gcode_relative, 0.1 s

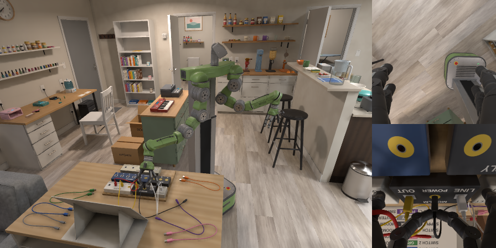R 181 -770 849, 42 -47 -77, 74 68 -1, 126, tips 18 -83 142, 18 82 143, -18 10 143, -18 -8 144. L 362 386 990, 0 0 -100, 0 -100 0, 126, tips 18 74 147, 18 -74 147, -18 -74 147, -18 74 147. Base. Camera 1202 -1173 1775, -73 54 -43, 61 79 -4

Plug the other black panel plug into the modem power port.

T1 G91 G1 X-0.8 Y-0.6 Z-2.1
T2 G91 G1 X0.0 Y0.4 Z-0.1
